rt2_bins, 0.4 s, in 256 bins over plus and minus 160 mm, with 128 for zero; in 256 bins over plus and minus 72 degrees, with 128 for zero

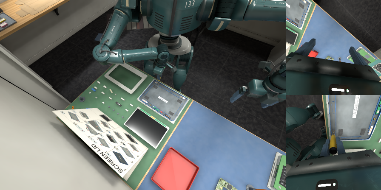R 240 -22 100, 0 -1 -100, 98 -22 0, 19. L 436 368 292, 0 0 -100, 0 100 0, 110. Base. Camera 755 20 802, -45 -15 -88, -23 97 -4

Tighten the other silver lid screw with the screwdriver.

0 127 127 128 128 127 55 255 128 128 128 128 128 128 0 128 128 128
